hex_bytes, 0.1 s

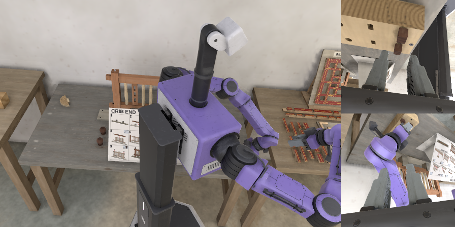R 604 894 789, -44 76 48, -73 1 -68, 28. L 435 1175 913, -64 77 2, -3 0 -100, 32. Base. Camera 1276, 5 69 72, 100 -7 0

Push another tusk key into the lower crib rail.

800800800800800800B4D7F87FE88D800800800A99800800800
